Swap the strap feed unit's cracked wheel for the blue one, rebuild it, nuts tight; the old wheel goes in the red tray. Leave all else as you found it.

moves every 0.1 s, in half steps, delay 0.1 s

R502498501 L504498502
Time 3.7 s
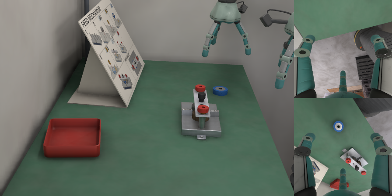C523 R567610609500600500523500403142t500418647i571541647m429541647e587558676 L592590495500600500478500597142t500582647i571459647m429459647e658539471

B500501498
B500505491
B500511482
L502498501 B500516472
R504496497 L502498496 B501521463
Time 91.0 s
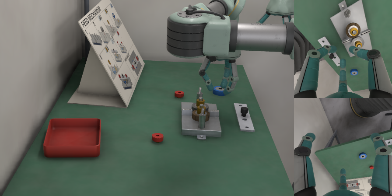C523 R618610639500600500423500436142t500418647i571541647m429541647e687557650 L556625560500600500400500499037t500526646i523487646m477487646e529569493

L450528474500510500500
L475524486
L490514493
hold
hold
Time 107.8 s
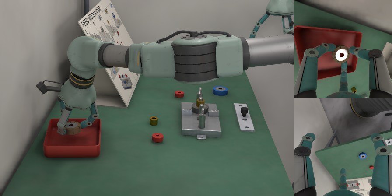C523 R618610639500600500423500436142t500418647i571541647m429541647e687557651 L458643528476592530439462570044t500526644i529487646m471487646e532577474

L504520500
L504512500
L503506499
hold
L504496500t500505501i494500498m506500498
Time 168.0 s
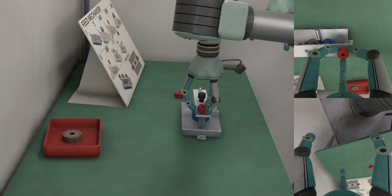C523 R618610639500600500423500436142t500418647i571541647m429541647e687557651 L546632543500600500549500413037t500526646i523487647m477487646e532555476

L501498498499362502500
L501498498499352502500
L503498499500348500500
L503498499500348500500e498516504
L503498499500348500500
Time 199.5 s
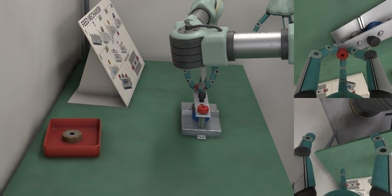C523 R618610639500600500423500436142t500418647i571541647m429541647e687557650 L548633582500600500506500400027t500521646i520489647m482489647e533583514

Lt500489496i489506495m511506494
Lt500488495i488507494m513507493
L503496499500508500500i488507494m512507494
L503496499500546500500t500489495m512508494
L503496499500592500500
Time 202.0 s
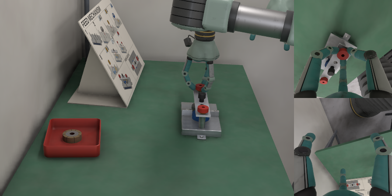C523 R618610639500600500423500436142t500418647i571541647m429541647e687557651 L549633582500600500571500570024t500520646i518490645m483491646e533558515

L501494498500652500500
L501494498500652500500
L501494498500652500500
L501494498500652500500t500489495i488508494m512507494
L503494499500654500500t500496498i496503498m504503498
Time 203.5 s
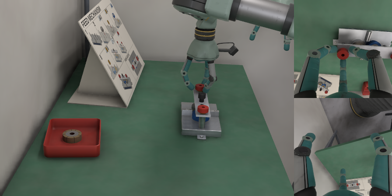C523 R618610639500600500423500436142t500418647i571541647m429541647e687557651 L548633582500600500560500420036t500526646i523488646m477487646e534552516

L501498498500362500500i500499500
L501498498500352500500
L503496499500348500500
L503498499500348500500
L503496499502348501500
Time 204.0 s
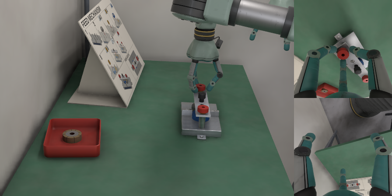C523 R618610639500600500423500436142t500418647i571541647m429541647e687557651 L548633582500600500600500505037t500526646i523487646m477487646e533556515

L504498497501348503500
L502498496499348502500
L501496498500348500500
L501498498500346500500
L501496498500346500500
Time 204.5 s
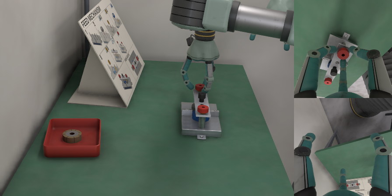C523 R618610639500600500423500436142t500418647i571541647m429541647e687557651 L548633582500600500546500589037t500526646i523487646m477487646e532560514

L503498499500348500500
L503496499500348500500
L503498499500348500500
L503498499499348502500
L503498499499348502500
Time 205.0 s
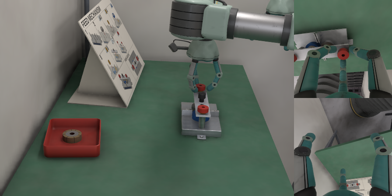C523 R618610639500600500423500436142t500418647i571541647m429541647e687557651 L548633582500600500446500584037t500526646i523487646m477487646e532566513

L503498499500348500500
L503498499500348500500
L501498498500346500500
L501496498500346500500
L501498498500346500500
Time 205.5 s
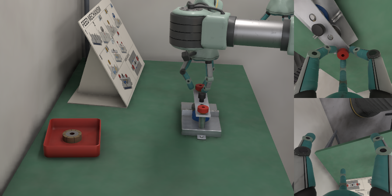C523 R618610639500600500423500436142t500418647i571541647m429541647e687557651 L548633582500600500400500496037t500526646i523487646m477487646e532572513

L503498499500348500500
L503498499500348500500
L504498497500348500500
L503496499500348500500t500496500i497502500m504502500
L503496499500348500500
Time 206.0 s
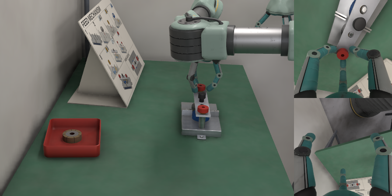C523 R618610639500600500423500436142t500418647i571541647m429541647e687557651 L548633582500600500454500411036t500526646i523487646m477487646e532579513

L503498499500372500500t500496500i497502500m504502500
L503498499500416500500t500496500i497502500m504502500
Lt500496500i497502500m504502500
Lt500501500i500499500m501500500
Lt500495498i493503497m507504497
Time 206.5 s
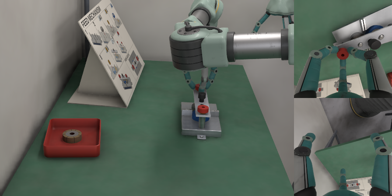C523 R618610639500600500423500436142t500418647i571541647m429541647e687557651 L548633582500600500509500400028t500521647i520489647m482489647e533583513

Lt500489495i485507493m514509493
L501498498500508500500i487507493m512508493
L501496498500546500500t500491496i488506494
L501496498500592500500t500491496m512507494
L503496499500628500500t500490496i488507494
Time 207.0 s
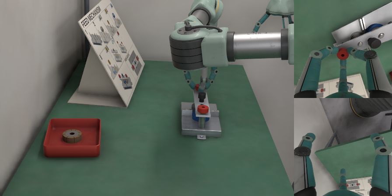C523 R618610639500600500423500436142t500418647i571541647m429541647e687557651 L548633582500600500490500400025t500520646i518489646m482491646e533581513

L503496499500644500500i488508494m513506494
L503496499500650500500
L502496496500652500500t500489495i487510493m516507492
L502496496500652500500t500487494i485511492m518508491
L504496497500652500500i484511491m519508490
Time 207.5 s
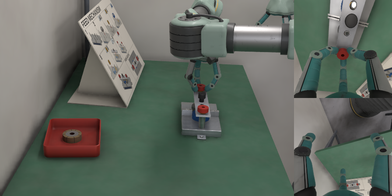C523 R618610639500600500423500436142t500418647i571541647m429541647e687557651 L548633582500600500410500455024t500520646i518490645m482491646e532574513

L504496497500652500500
L502496496500652500500
L502496496500654500500
L502496496500654500500
L502496496500652500500
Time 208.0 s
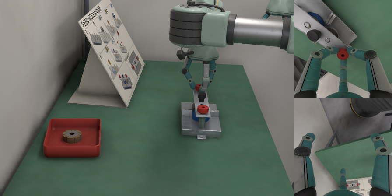C523 R618610639500600500423500436142t500418647i571541647m429541647e687557651 L548633582500600500417500555024t500520646i517490645m482491646e532568513

L502496496500652500500
L502496496500652500500
L502496496500652500500
L502496496500652500500i486511492m519507490
L502496496500652500500
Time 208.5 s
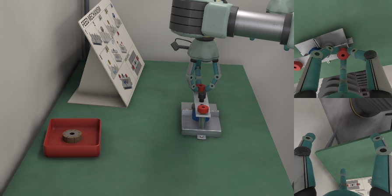C523 R618610639500600500423500436142t500418647i571541647m429541647e687557651 L548633582500600500505500600024t500520646i518490645m482491646e532562514

L501496498500654500500
L501494498500654500500
L501494498500654500500
L501494498500652500500
L501496498500652500500
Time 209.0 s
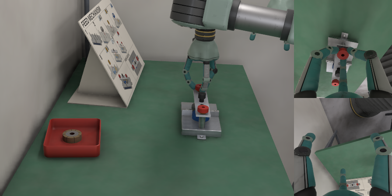C523 R618610639500600500423500436142t500418647i571541647m429541647e687557651 L549633582500600500589500545024t500520646i518491646m483491646e533557515

L501494498500652500500
L501494498500652500500
L501494498500652500500t500490496i488508494m514505494
L501494498500654500500t500496498i496503498m505502498
L501496498500646500500t500501500i501500500m499500500
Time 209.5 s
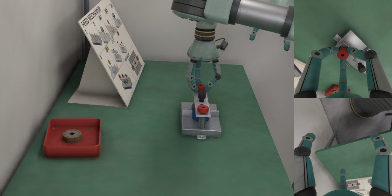C523 R618610639500600500423500436142t500418647i571541647m429541647e687557650 L548633582500600500584500446025t500520646i519490646m482490646e534553516

L501496498500608500500t500502500i502499500m498499500
L503496499t500503500i502499500m497498500
Lt500503500i502499500
Lm498498500
Lt500502500i502499500m498498500
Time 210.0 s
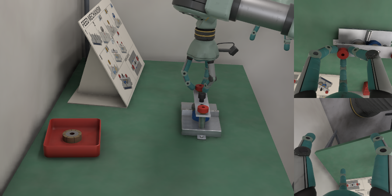C523 R618610639500600500423500436142t500418647i571541647m429541647e687557650 L548633582500600500550500414033t500524646i522489646m479489646e534552516

Lt500502500i501498500
L502498496500476500500i501498500m498499500
L502498496500430500500
L501498498500388500500t500501500
L501498498500362500500
L501498498500352500500
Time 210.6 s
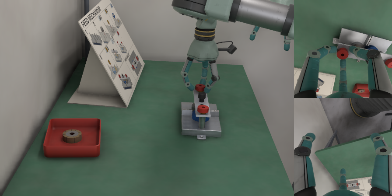C523 R618610639500600500423500436142t500418647i571541647m429541647e687557651 L548633582500600500579500438037t500527646i523487646m477487646e534553516

L503496499500348500500
L503498499500348500500
L503498499500348500500
L503498499500348500500
L501498498500348500500
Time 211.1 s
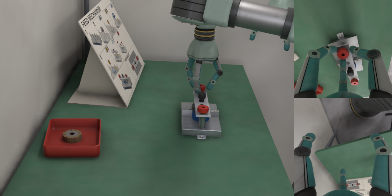C523 R618610639500600500423500436142t500418647i571541647m429541647e687557651 L548633582500600500593500536038t500527646i523487646m477487646e533558515

L501496498499348502500
L502498496499348502500
L503498499499348502500
L503498499500348500500
L503498499500346500500
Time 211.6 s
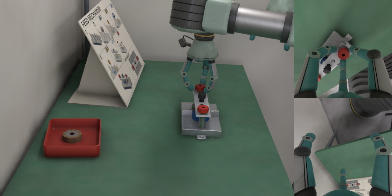C523 R618610639500600500423500436142t500418647i571541647m429541647e687557651 L548633582500600500516500599038t500527646i523487646m477487646e532562514

L503498499500346500500
L503498499500348500500
L503498499500348500500
L503498499500348500500
L501498498499348502500
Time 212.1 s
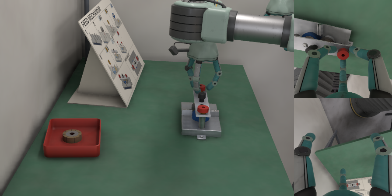C523 R618610639500600500423500436142t500418647i571541647m429541647e687557651 L548633582500600500423500564038t500527646i523487646m477487646e532568513

L501498498499348502500
L501496498500348500500
L504498497500346500500e503526508
L503498499500346500500
L503498499500348500500
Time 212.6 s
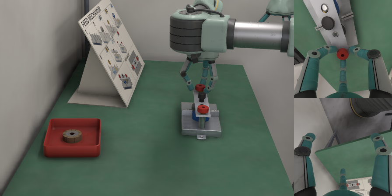C523 R618610639500600500423500436142t500418647i571541647m429541647e687557650 L548633582500600500406500465038t500527646i523487646m477487646e532574513

L503498499500348500500
L503498499500348500500t500496500i497502500m503502500
L503498499500348500500
L503498499500372500500t500496500i496502500m503502500
L501498498500416500500t500496500i496502500m504502500
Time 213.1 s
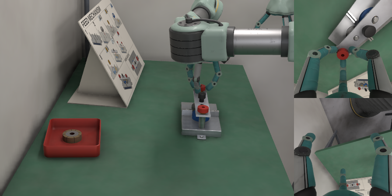C523 R618610639500600500423500436142t500418647i571541647m429541647e687557650 L548633582500600500483500401032t500524646i521488646m479488646e533580513

Lt500496500i496502500
L501496498t500496500i501500500m504502500
Lt500499499i497501498m502501499
Lt500494497i490505495m507504496
L503498499500508500500t500491495i485508493m512507493
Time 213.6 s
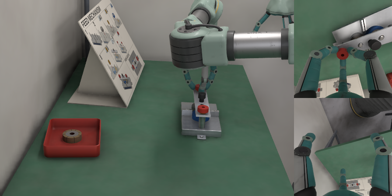C523 R618610639500600500423500436142t500418647i571541647m429541647e687557650 L548633582500600500509500400026t500521646i520489646m482489646e533582513

L503496499500546500500t500491496
L503496499500592500500m511507495
L503496499500628500500m511506495
L501496498500644500500m512505495
L501496498500650500500i489508494
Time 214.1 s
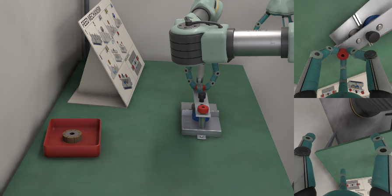C523 R618610639500600500423500436142t500418647i571541647m429541647e687557650 L548633582500600500463500407024t500520646i517489646m482491646e532578513

L501496498500652500500t500490495i487509493m515506493
L503496499500652500500t500488495i485510492m516507492
L503496499500652500500t500487494i483511491m518508491
L504496497500652500500
L504496497500654500500
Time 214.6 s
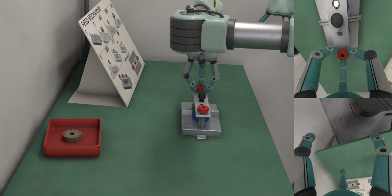C523 R618610639500600500423500436142t500418647i571541647m429541647e687557650 L548633582500600500401500485023t500519645i517490646m482491646e532571513

L504494497500654500500
L502494496500652500500
L502496496501652498500
L502496496501652498500
L502496496500652500500
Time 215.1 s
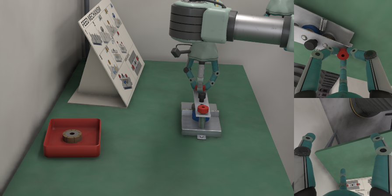C523 R618611639500600500423500436142t500418647i571541647m429541647e687557650 L548633582500600500437500578023t500519646i517490646m482491646e532565514

L502496496500652500500
L502494496500652500500
L502494496500654500500
L501494498500654500500
L501496498500654500500i484511491m519507491
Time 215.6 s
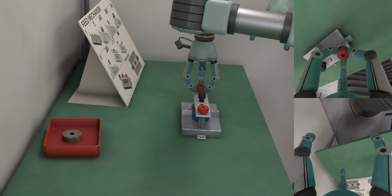C523 R618611639500600500423500436142t500418647i571541647m429541647e687557651 L548633582500600500536500593023t500520646i517490646m482491646e533560515

L501494498500652500500
L501494498501652498500
L501494498501652498500
L501496498501652498500
L501496498502652501500
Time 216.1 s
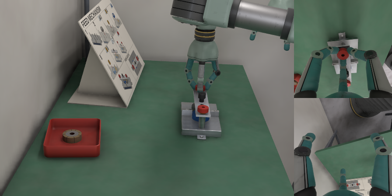C523 R618610639500600500423500436142t500418647i571541647m429541647e687557650 L548633582500600500599500516023t500520646i518491646m483491646e533556515

L501494498502652501500t500490495i487508493m513505493
L501494498500654500500t500496499i495503498m505502498
L501494498500646500500t500501500i501500500m499500500
L503496499500606500500t500502500i501499500m498499500
L503496499500562500500t500503500i502499500m498498500
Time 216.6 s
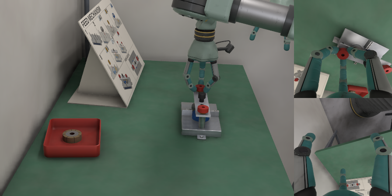C523 R618610639500600500423500436142t500418647i571541647m429541647e687557650 L548633582500600500565500424027t500522646i519490647m482491646e534552516

Lt500503500i503499500m497498500
hold
Li502499500m498498500
Lt500501500i502498500m498498500
L502498496500474500500t500501500
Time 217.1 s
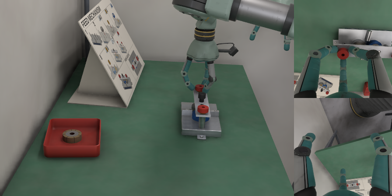C523 R618610639500600500423500436142t500418647i571541647m429541647e687557650 L548633582500600500550500413034t500525646i522488647m478488646e534552516

L502498496500430500500t500502500
L502498496500388500500
L501498498500362500500
L503498499500352500500
L503498499499348502500
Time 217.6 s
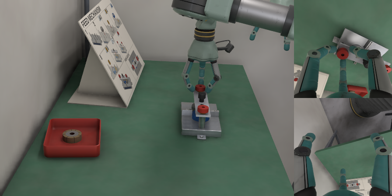C523 R618610639500600500423500436142t500418647i571541647m429541647e687557650 L548633582500600500589500455038t500527646i523487647m477487646e534554515

L503498499500348500500
L503498499499348502500
L501496498500348500500
L501498498500348500500
L501498498500348500500
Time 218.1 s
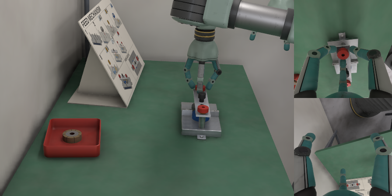C523 R618610639500600500423500436142t500418647i571541647m429541647e687557650 L548633582500600500584500554038t500527646i523487647m477487646e533558515

L501498498499348502500
L503498499499348502500
L504498497499348502500
L504498497500348500500
L503496499502348501500
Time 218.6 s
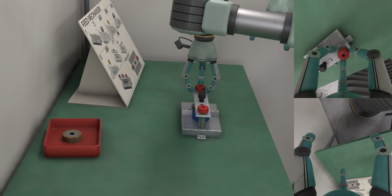C523 R618610639500600500423500436142t500418647i571541647m429541647e687557650 L548633582500600500496500600038t500527646i523487647m477487646e532563514

L503498499500348500500
L503498499500348500500
L503498499500348500500
L501498498500348500500
L501498498500348500500
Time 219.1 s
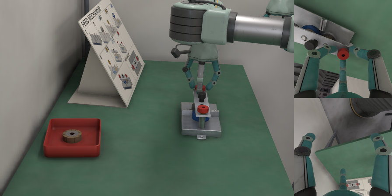C523 R618610639500600500423500436142t500418647i571541647m429541647e687557650 L548633582500600500412500547038t500527646i523487647m477487646e532569513

L501498498500348500500
L503498499499348502500
L503496499500348500500
L503498499500348500500
L503498499500348500500
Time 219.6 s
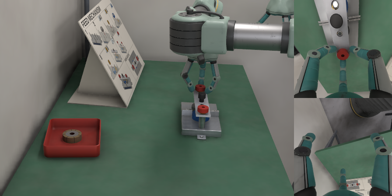C523 R618610639500600500423500436142t500418647i571541647m429541647e687557650 L548633582500600500415500447038t500527646i523487647m477487646e532576513

L503498499500348500500t500496500i496502500m503502500e505526509
L503498499500348500500
L501498498500372500500t500496500i496502500m503502500
L503498499500416500500t500496500i496502500m504502500
Lt500496500i496502500
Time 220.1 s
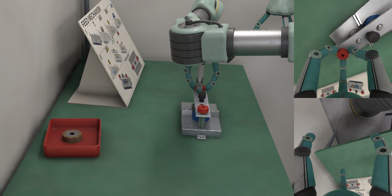C523 R618610639500600500423500436142t500418647i571541647m429541647e687557650 L548633582500600500497500400030t500523646i520489647m480489646e533581513

Lt500496500i500500499m504502500
Lt500497498i495503497m504502498
Lt500492496i487507494m511507495
L501498498500508500500t500486493i480511490m517511490
L501496498500542500500t500480490i474514484m524514484
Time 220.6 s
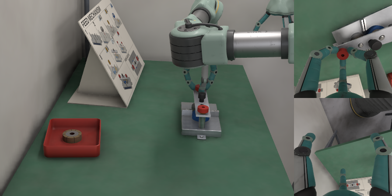C523 R618610639500600500423500436142t500418647i571541647m429541647e687557650 L548634582500600500508500400025t500520646i518490646m483490646e533581513

L501496498500584500500t500479489i474515483m525514483
L501496498500616500500i473516482m526514482
L501494498500632500500
L501494498500636500500m526515483
L501494498500638500500
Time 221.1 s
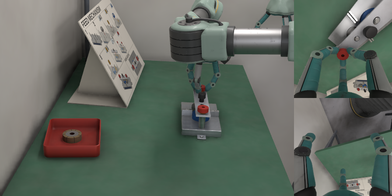C523 R618610639500600500423500436142t500418647i571541647m429541647e687557650 L548634582500600500448500414023t500519645i517490646m483490645e532576513

L502494496500638500500
L502494496500638500500t500477487i470517479m529517480
L502494496500638500500t500474485i467519475m532518476
L502494496500638500500t500472483i466520472m534519472
L501494498500638500500
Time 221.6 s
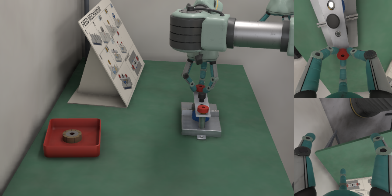C523 R618610639500600500423500436142t500418647i571541647m429541647e687557651 L548634582500600500400500492023t500519645i516490646m483491645e532570513

L504494497500638500500t500473483
L504494497500638500500
L504494497501640498500
L504492497501640498500
L502492496500640500500
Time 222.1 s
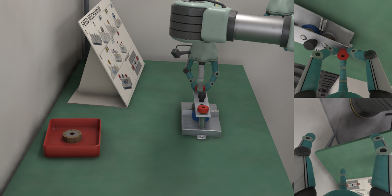C523 R618611639500600500423500436142t500418647i571541647m429541647e687557651 L548634582500600500435500576022t500519645i516490645m483491645e532565514

L502492496500638500500
L502492496500638500500i467521473m535518472
L502492496500638500500
L502492496500634500500
L502492496500612500500
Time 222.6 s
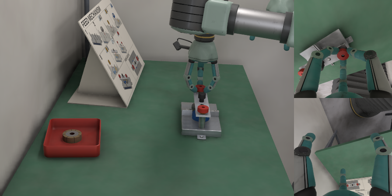C523 R618611639500600500423500436142t500418647i571541647m429541647e687557651 L548634582500600500524500597022t500519645i516490645m483491645e533560515

L502492496500586500500
L502492496500566500500
L502492496500556500500
L502492496500554500500i469523474m537515472
L502492496500552500500i470525474m538513472
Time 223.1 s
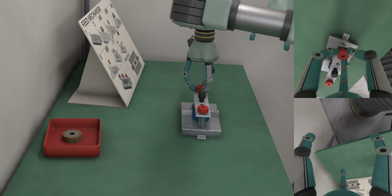C523 R618611639500600500423500436142t500418647i571541647m429541647e687557651 L548634582500600500572500570023t500519645i514487645m481495645e533558515

L502492496500552500500i471527474m538511473
L502492496500552500500
L502492496500552500500i472529473m540508472
L500492496500550500500
L500492496500540500500i473530473m540506472
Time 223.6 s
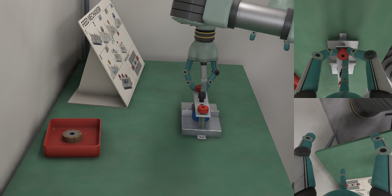C523 R618611639500600500423500436142t500418647i571541647m429541647e687557651 L549634582500600500591500540022t500519645i514486645m481497645e533557515

L500492496500532500500t499473483i473531473m541505472
L502492496500524500500
L501492498500520500500t499473483i474532473m540506472
L501492498500518500500
L501492498500518500500t499473483i474533472m540506472
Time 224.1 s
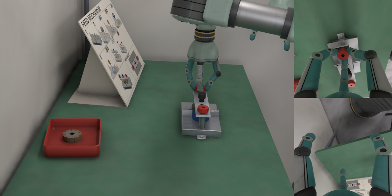C523 R618611639500600500423500436142t500418647i571541647m429541647e687557651 L549634582500600500597500522022t500519645i514486645m482495645e533556515

L501492498500518500500
L501492498500520500500t499472483i474534472m540505473
L501492498502520501500
L502492496502520501500t499472483i474534472m541505473
L501498498500496500500
